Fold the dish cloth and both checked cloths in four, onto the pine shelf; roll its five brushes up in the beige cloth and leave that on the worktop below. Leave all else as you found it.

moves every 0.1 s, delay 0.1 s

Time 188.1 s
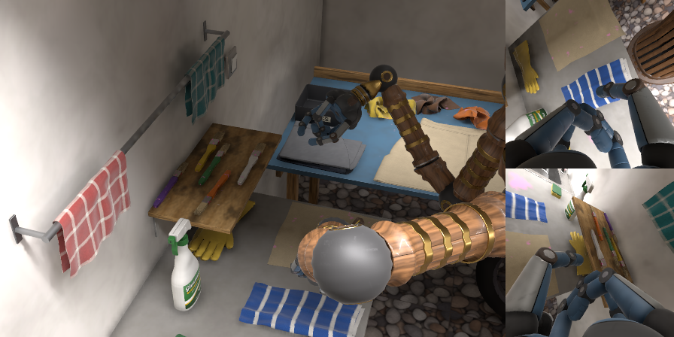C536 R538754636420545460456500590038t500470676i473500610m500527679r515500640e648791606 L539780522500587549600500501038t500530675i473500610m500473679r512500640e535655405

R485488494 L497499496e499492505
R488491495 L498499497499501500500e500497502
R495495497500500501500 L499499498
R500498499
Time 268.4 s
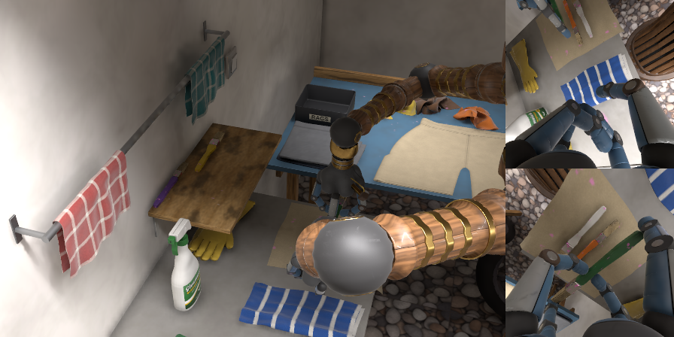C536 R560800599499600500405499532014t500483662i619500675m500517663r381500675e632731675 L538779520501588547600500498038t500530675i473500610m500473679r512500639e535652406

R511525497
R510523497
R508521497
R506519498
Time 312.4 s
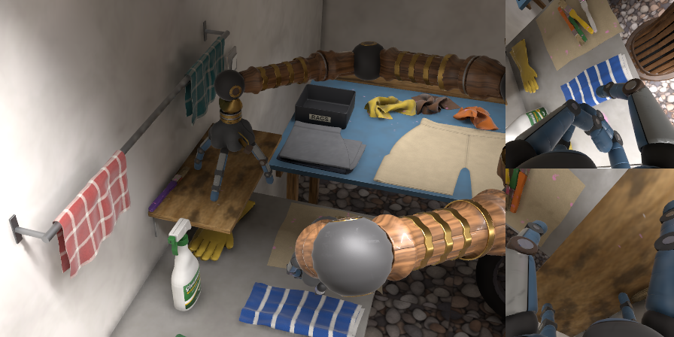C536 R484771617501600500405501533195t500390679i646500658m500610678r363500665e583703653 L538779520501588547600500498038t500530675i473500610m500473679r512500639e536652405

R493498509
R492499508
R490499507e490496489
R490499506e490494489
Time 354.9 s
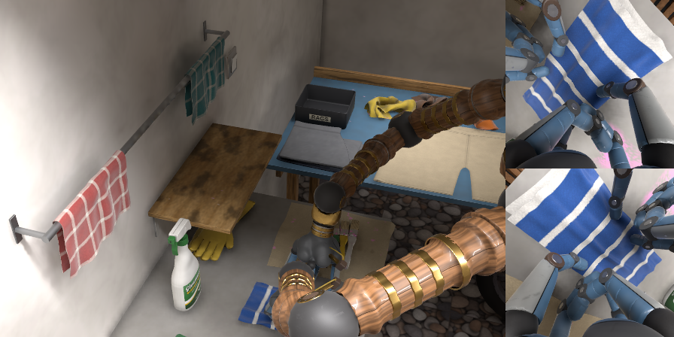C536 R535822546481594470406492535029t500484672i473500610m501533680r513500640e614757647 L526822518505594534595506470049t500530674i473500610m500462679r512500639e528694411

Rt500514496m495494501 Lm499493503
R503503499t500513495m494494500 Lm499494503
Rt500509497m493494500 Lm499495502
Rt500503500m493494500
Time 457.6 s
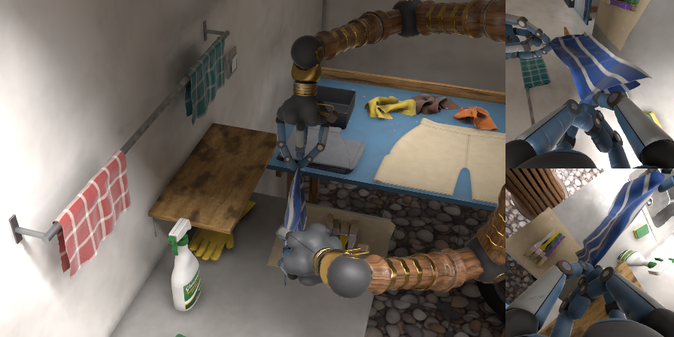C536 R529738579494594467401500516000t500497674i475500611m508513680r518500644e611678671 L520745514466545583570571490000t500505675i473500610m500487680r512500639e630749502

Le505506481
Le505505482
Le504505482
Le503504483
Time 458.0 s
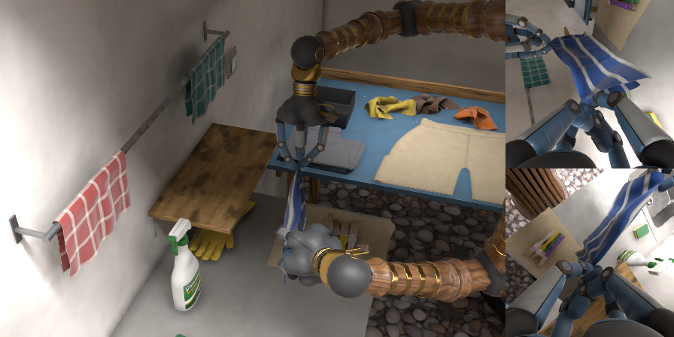C536 R529738579494594467401500516000t500497674i475500611m508513680r518500644e611678671 L520745514466545583570571490000t500505675i473500610m500487680r512500639e633751494

Le503504484
Le503503484
Le502503485
Le501503486
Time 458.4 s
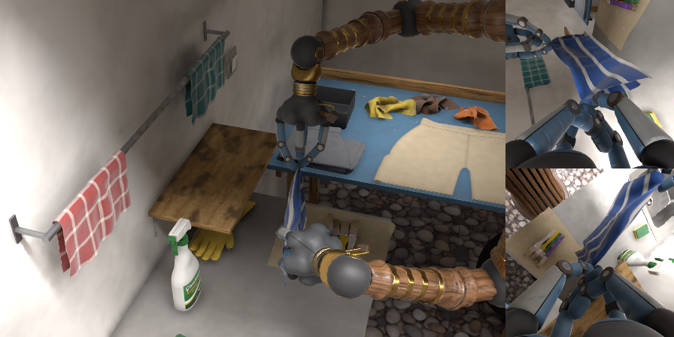C536 R529738579494594467401500516000t500497674i475500611m508513680r518500644e611678671 L520745514466545583570571490000t500505675i473500610m500487680r512500639e635753488

Le501503486
Le501502486
Le501502487
Le500502488
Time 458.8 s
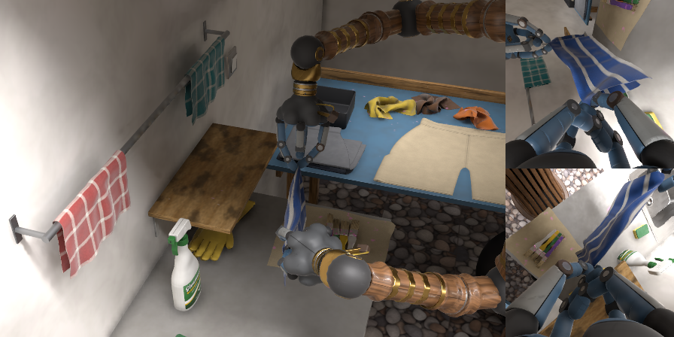C536 R529738579494594467401500516000t500497674i475500611m508513680r518500644e611678671 L520745514466545583570571490000t500505675i473500610m500487680r512500639e636754482

Le500502489
Le500501489
Le500501489
Le500501489
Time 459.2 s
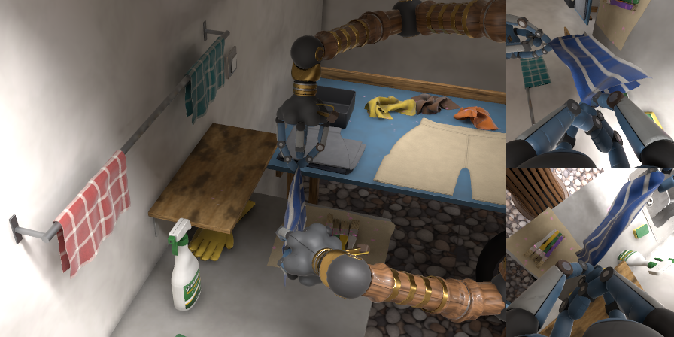C536 R529738579494594467401500516000t500497674i475500611m508513680r518500644e611678671 L520745514466545583570571490000t500505675i473500610m500487680r512500639e637754478

hold
Le499501490
hold
Le499501490
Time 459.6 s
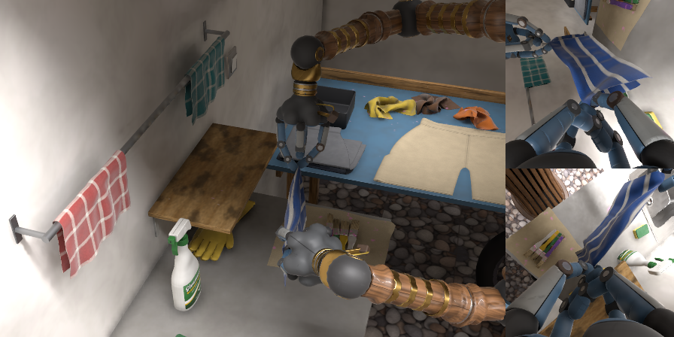C536 R529738579494594467401500516000t500497674i475500611m508513680r518500644e611678671 L520745514466545583569571490000t500505675i473500610m500487680r512500639e638755474

hold
Le499501490
hold
Le499501490
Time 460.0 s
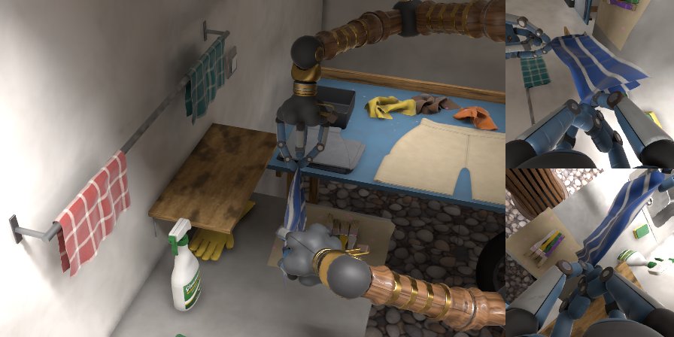C536 R529738579494594467401500516000t500497674i475500611m508513680r518500644e611678671 L520745514466545583570571490000t500505675i473500610m500487680r512500639e638755471

hold
Le499500491
hold
Le499500491
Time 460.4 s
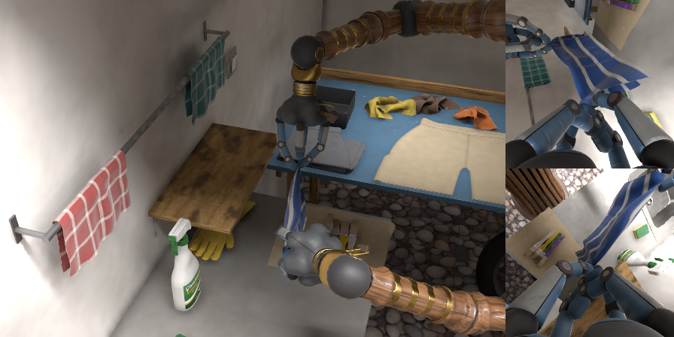C536 R529738579494594467401500516000t500497674i475500611m508513680r518500644e611678671 L520745514466545583570571490000t500505675i473500610m500487680r512500639e639755467

hold
Le499500492
R500501499500499500500 L502500498500499499500
R499503499500498500500 L504502499500498498500
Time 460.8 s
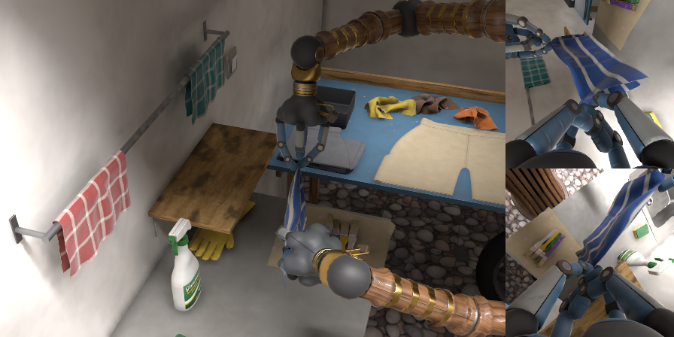C536 R529738579494594467401500516000t500497674i475500611m508513680r518500644e611678671 L520745514466545583570571490000t500505675i473500610m500487680r512500639e639755464

R499505498501497500500 L505503498500497498500
R499505498501497500500 L505503499500497498500
R498506499501497500500 L505503498500497497500
R498506499501497500500 L506503498500497497500
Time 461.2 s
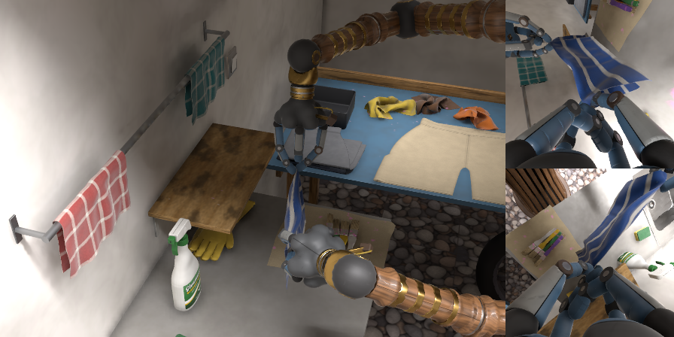C536 R528740578496594467401500511000t500497674i475500611m508513680r518500644e609679670 L521747513464546581573568493000t500505675i473500610m500487680r512500639e642754463

R498507498501497500500 L506504498500496497500
R498507498502497501500 L507505498500496496500
R498507498502496501500 L507505498500496496500
R498507498501496500500 L507505498500496496500
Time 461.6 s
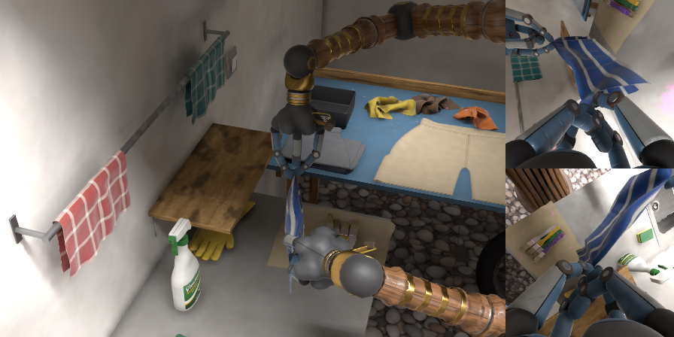C536 R527744578497595469400499506000t500497674i475500611m508513680r518500644e607680668 L524749513463549579577564497000t500505675i473500610m500487680r512500639e646754464

R498508498501496500500 L508505498499496496500
R498509497502496500500 L508506499499495496500
R498509497502495501500 L509506499500495496500e511498497
R498509498501495501500 L510506499500495495500e511498494
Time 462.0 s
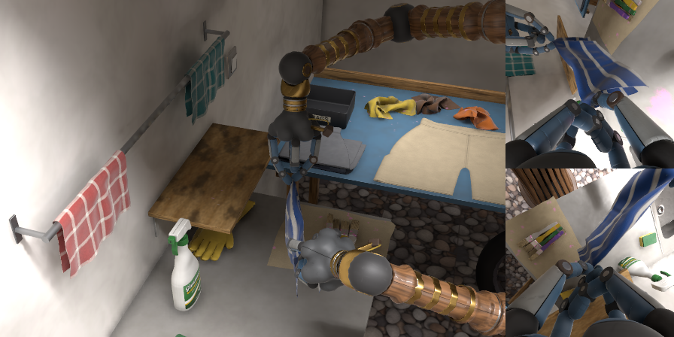C536 R525747578500596470400500500000t500497674i475500611m508513680r518500644e605680666 L526752512461551576580560501000t500505675i473500610m500487680r512500639e651753464

R498509498501495500500 L510506499500495495500e511497494
R498510497502495500500 L510507498500494495500e512496494
R498510497502495500500 L510507499500494495500e512496494
R498510498502495501500 L511507499499494495500e512496493
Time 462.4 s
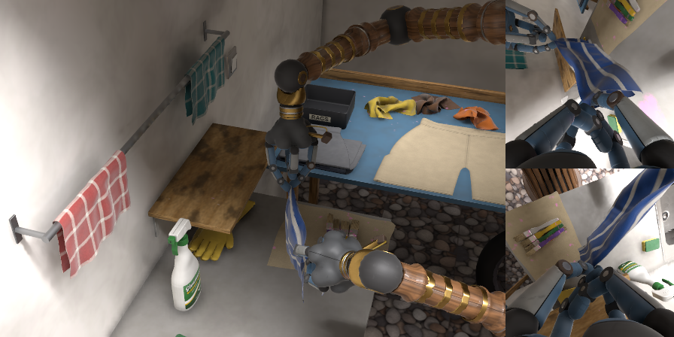C536 R524753577502596473400500491000t500497674i475500611m508513680r518500644e602681664 L531755512458555572585552509000t500505675i473500610m500487680r512500639e658751461

R499510498502494501500 L511507499500494495500e512496493
R500510497502494500500 L512508500500494494500e511496493
R500510497502495500500 L512508500499494494500e511495495
R499510498502494501500 L512508500499494494500
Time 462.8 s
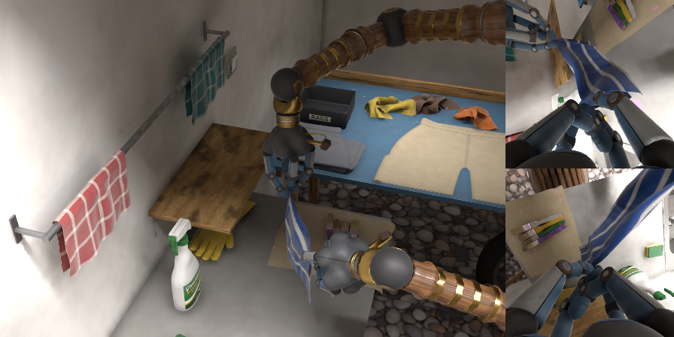C536 R523757576504597476402500482000t500497674i475500611m508513680r518500644e599682661 L535759512457560568588545517000t500505675i473500610m500487680r512500639e664749458

R499510498502494501500 L512508500500494495500
R500510498502494500500 L513508500500494495500
R501510498502494500500e492498494 L513508500500494494500e511496496
R501510498502494501500 L513508500500494494500e510495489
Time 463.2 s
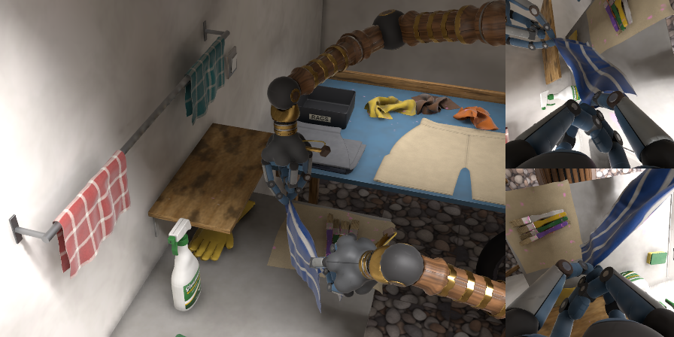C536 R523762576506598479404500473000t500497674i475500611m508513680r518500644e597682659 L540763512456564563589537525000t500505675i473500610m500487680r512500639e671746457

R501509498502494501500 L514507501501494495500e513493490
R502508498502494501500 L516507502502493495500e517492497
R503507498502494501500 L518507504503493495500
R503507498502493502500 L520507505503494495500
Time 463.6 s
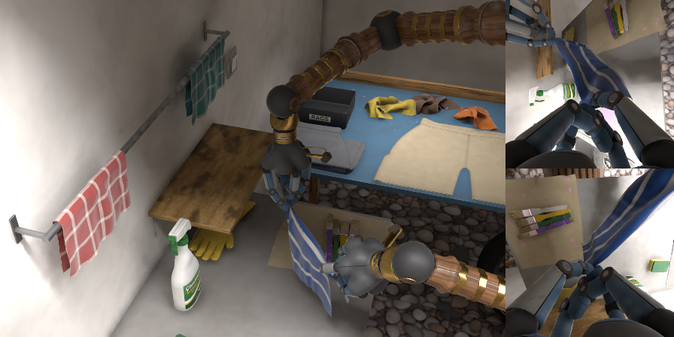C536 R523767575507598482407500464000t500497674i475500611m508513680r518500644e594682657 L546767513455566560589529535000t500505675i473500610m500487680r512500639e678743454

R503507498503493502500 L520507507502494495500e519489497
R504507498503494501500 L520507507502493495500e517488489
R504506497502494501500 L520507507503494496500e517488491
R504506497502494502500 L520507507503494496500e518488499
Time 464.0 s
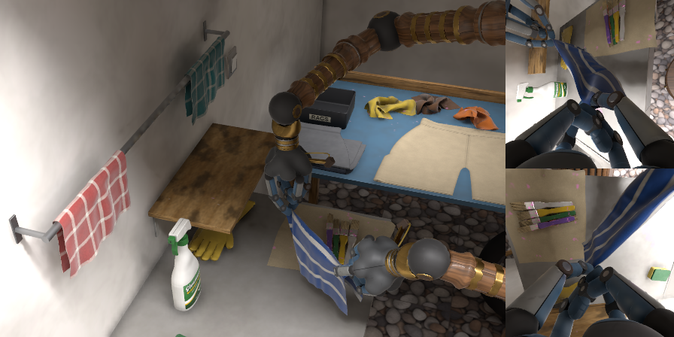C536 R524770575506599486411500455000t500497674i475500611m508513680r518500644e593682656 L555770516455568558587521544000t500505675i473500610m500487680r512500639e687737452

R504506497502494502500 L519506508502494496500e515489498
R504506498502494501500 L518506508502494496500e511490491
R504506498502494501500 L517507507503494496500e510490494
R503506498502495501500 L515508506503495496500e511491502
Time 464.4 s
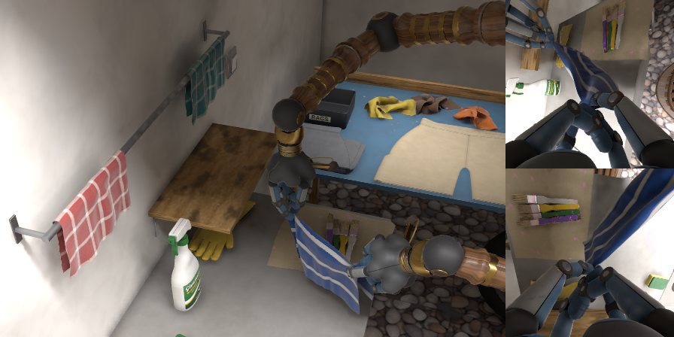C536 R525773574506599490416499446000t500497674i475500611m508513680r518500644e592682655 L563773520454569556584513553000t500505675i473500610m500487680r512500639e694731450

R503507498502495501500 L513508505502495496500e509493504
R503508498502495501500 L512508505502495496500e506494500
R503508497502495501500 L509508503502495496500e504496498
R502507498501495501500 L508508503502496497500e502498497
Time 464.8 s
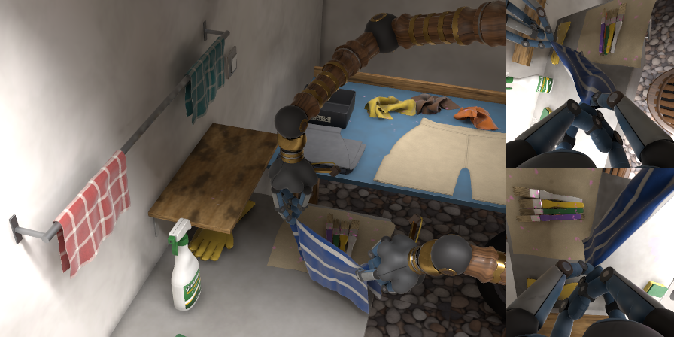C536 R526777574505600493420500440000t500497674i475500611m508513680r518500644e591682654 L568777522454570555580506560000t500505675i473500610m500487680r512500639e699727450

R502507498501496501500 L506508502502496497500e500499497
R502508498502496501500 L504508500501496497500e499500497
R501508498502497501500 L502508499501497498500e498501498
R500509498502498502500 L501509499501498499500e498502500
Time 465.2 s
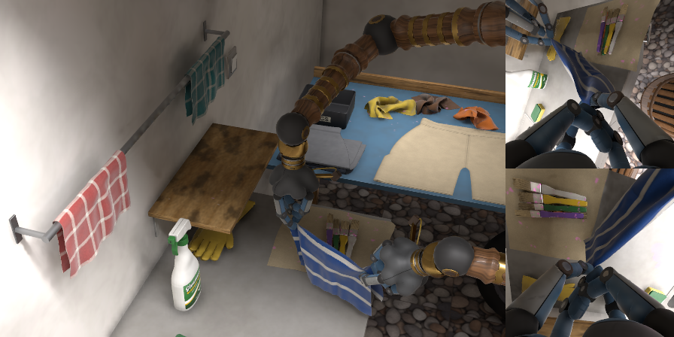C536 R527781573504600496424500435000t500497674i475500611m508513680r518500644e590683652 L570781523454571553576501565000t500505675i473500610m500487680r512500639e700726448

R500510497502499502500 L500511498
R500510496502500502500 L499511497
R500510497502500502500 L499510497
R500510498 L499510497
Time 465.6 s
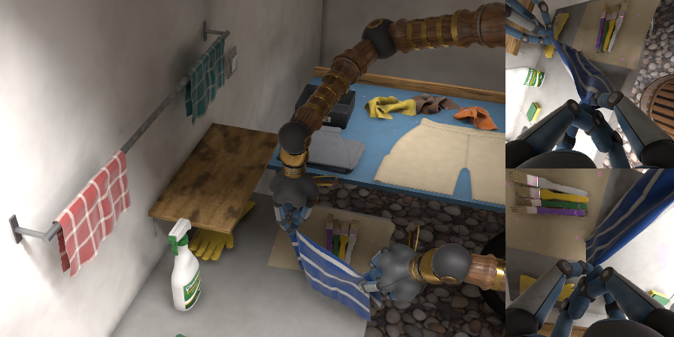C536 R526785572502600498425500434000t500497674i475500611m508513680r518500644e588685650 L569785523453571553575500566000t500505675i473500610m500487680r512500639e699727448

R499506498501500501500 L500506498
R500501499 L501502499
hold
hold
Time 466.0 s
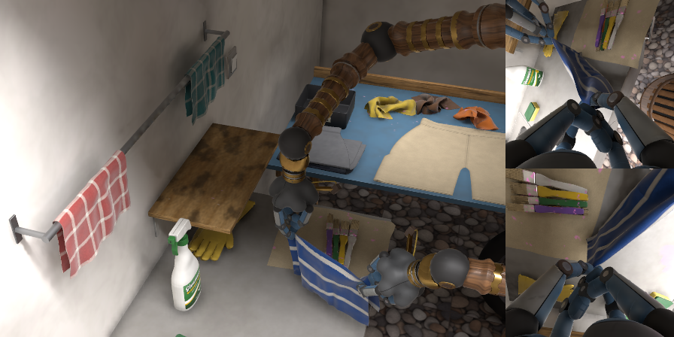C536 R525788572501600500425500434000t500497674i475500611m508513680r518500644e588686649 L569788522453571553575500566000t500505675i473500610m500487680r512500639e699727447

hold
hold
hold
hold
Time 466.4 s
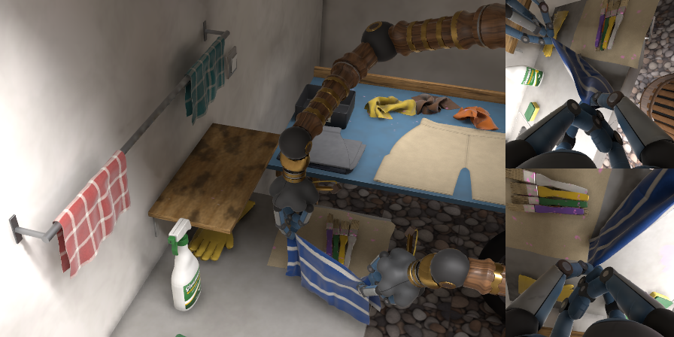C536 R525788572500600500425500434000t500497674i475500611m508513680r518500644e588686649 L569788522453571553575500566000t500505675i473500610m500487680r512500639e699727447

hold
hold
hold
hold
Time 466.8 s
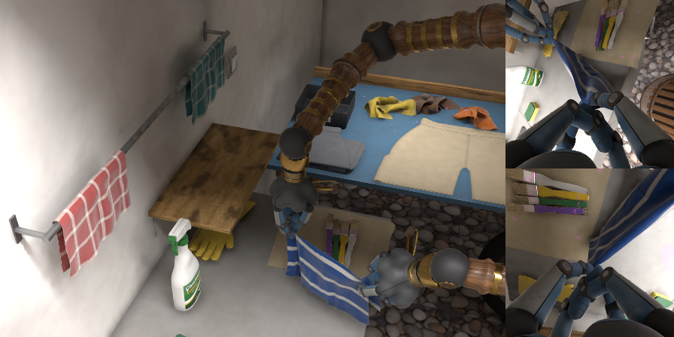C536 R525788572500600500425500434000t500497674i475500611m508513680r518500644e588686649 L569788522453571553575500566000t500505675i473500610m500487680r512500639e699727447

hold
hold
R499501497 L499501498
R497502495501500501500 L497502496
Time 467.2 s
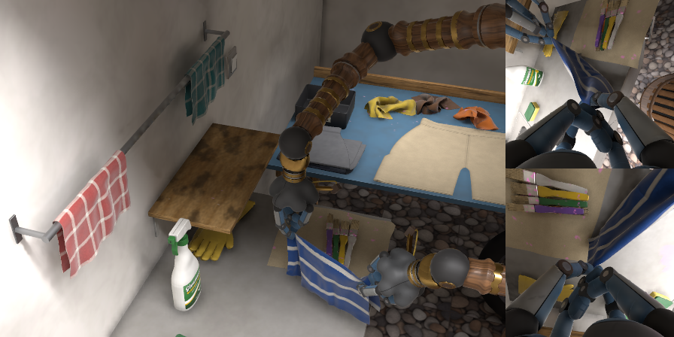C536 R525788572500600500425500434000t500497674i475500611m508513680r518500644e588686649 L569788522453571553575500566000t500505675i473500610m500487680r512500639e699727447

R496502494 L496503495
R496502494501500501500 L496503494
R495503494 L495503494500499500500
R494504493501500501500 L495503494
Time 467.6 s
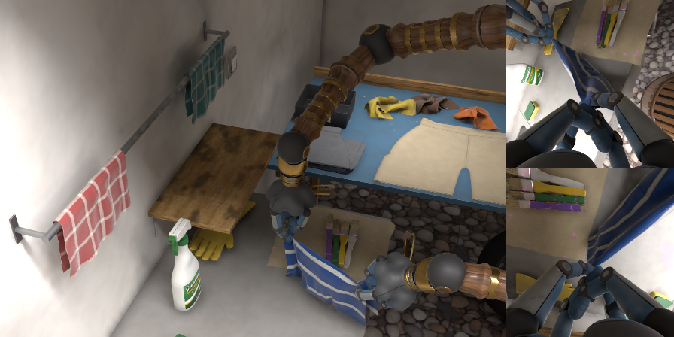C536 R523789570499600501425500434000t500497674i475500611m508513680r518500644e586687646 L567790520453571553575500566000t500505675i473500610m500487680r512500639e697728447

R494504493 L494504493
R494504493501500502500e492499491 L494505493
R494505492501499502500 L494505493
R494505491501499502500 L494506492
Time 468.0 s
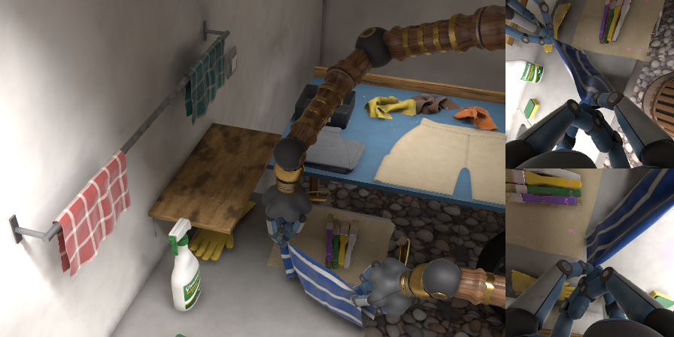C536 R520792567498600503425500434000t500497674i475500611m508513680r518500644e583688642 L564792517453571553575500566000t500505675i473500610m500487680r512500639e695730446

R493506491502500501500 L493506492
R493507491502500501500 L493507492500499499500
R492507491502500501500 L493508492501499499500
R492507491502499501500 L493508492
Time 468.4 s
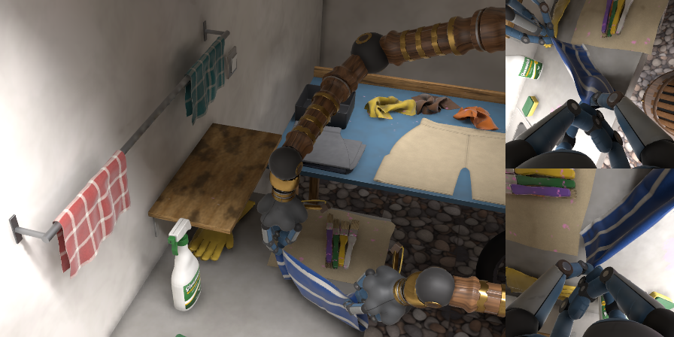C536 R516795563497600505426501433000t500497674i475500611m508513680r518500644e580689637 L560795514453571553574499567000t500505675i473500610m500487680r512500639e692732446

R492508492502499501500 L492509492500500499500
R493509491502500501500 L492509492500500499500
R493510491502500501500 L492509492
R493510491502500501500 L493511491501499499500
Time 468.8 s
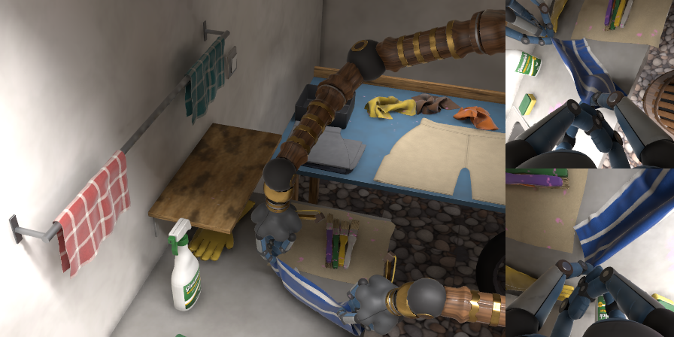C536 R512798560496600508426502433000t500497674i475500611m508513680r518500644e576691630 L556799511454571553574498567000t500505675i473500610m500487680r512500639e688735445

R492510491502499501500 L493510492
R492510491502499501500 L492510491
R492509491502500501500e492501481 L492510492501500499500
R492509491502500501500 L493510492
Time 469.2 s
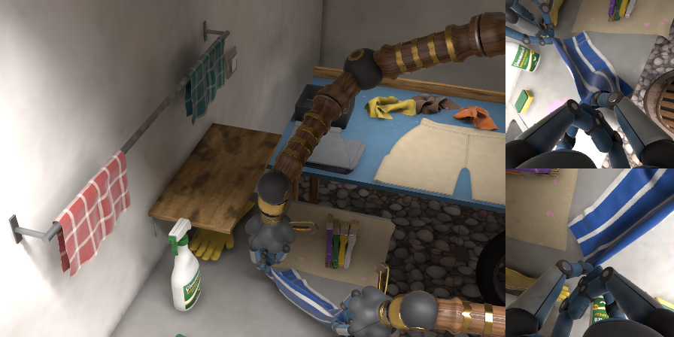C536 R508804555495599511427504432000t500497674i475500611m508513680r518500644e573693622 L552804507455571554574496568000t500505675i473500610m500487680r512500639e685737445

R492509492502500501500 L492509492
R493509492 L492509491500499500500
R492508491501499501500 L493508492
R492508492502499500500 L493508493501500499500
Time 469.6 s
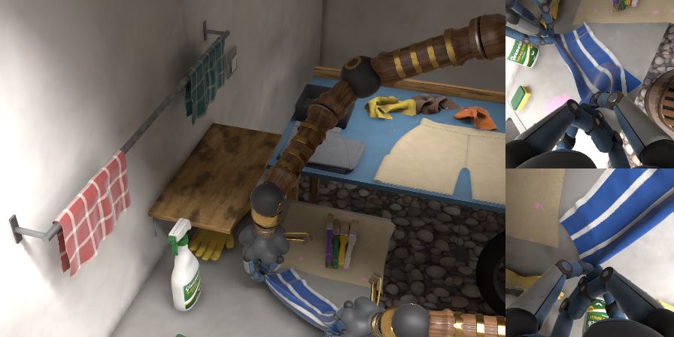C536 R504808552495599514426506433000t500497674i475500611m508513680r518500644e571694613 L548808503455571554573495568000t500505675i473500610m500487680r512500639e681739444

R493507492 L493508493
R493507492501500501500 L493508493
R493507493501500501500 L493507493500499500500
R494506494501500500500 L494507493
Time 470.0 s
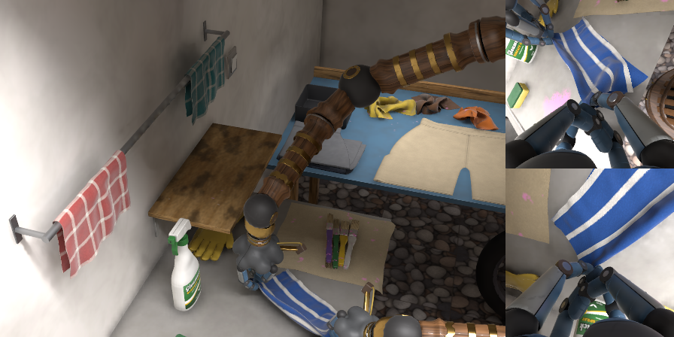C536 R500812548495599516427508432000t500497674i475500611m508513680r518500644e569696604 L544813500456571555573493568000t500505675i473500610m500487680r512500639e677742444

R495506494501499500500 L495506494
R495506494 L495505494500500499500
R495505494501500501500 L495505495
R495504494 L495505496
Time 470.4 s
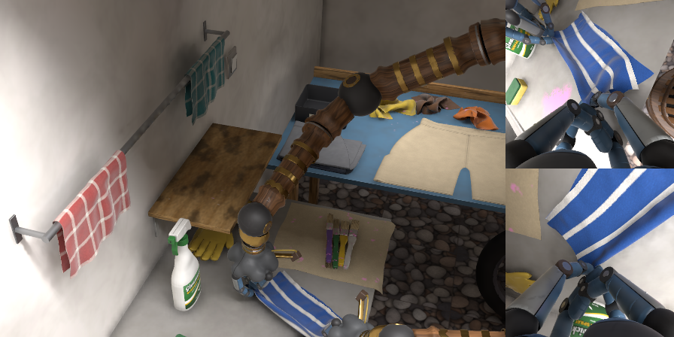C536 R496815545496598517427509432000t500497674i475500611m508513680r518500644e568698597 L541816497456571555573492568000t500505675i473500610m500487680r512500639e674743444

R495504495501500500500 L496505495
R496504496501500500500 L497504495501499500500
R497503496 L497503496
R498502497 L497502498500500500500
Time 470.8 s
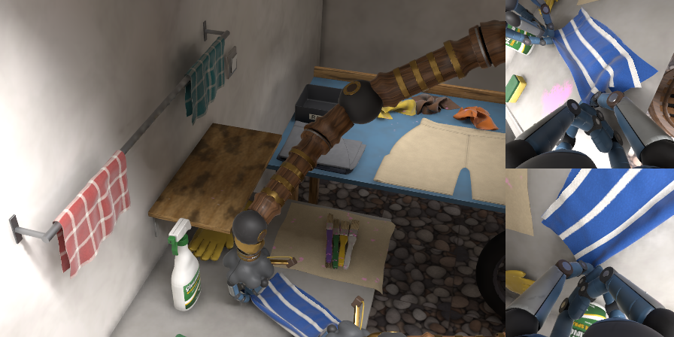C536 R494818542496598519427510432000t500497674i475500611m508513680r518500644e567699589 L539818494456570556572491569000t500505675i473500610m500487680r512500639e672744445

L499501499
R501500501501500500500
hold
hold
